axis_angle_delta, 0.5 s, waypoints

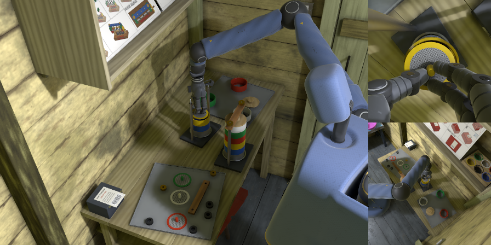R 836 -201 161, 1 0 -100, -88 47 -1, 1, tips 0 -13 176, 15 14 179, -15 7 176. Base. Camera -272 932 1432, 56 -52 -65, -71 -70 -5

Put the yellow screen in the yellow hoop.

position: -0.1 0.0 -0.6; rotation: 0.32 -0.95 0.00 0.1; gripper: 0.0; thumb: 0.0 0.5 -0.2; index: 0.0 -0.8 -0.3; middle: 0.0 0.0 0.0
base: 0.0 0.0 0.0
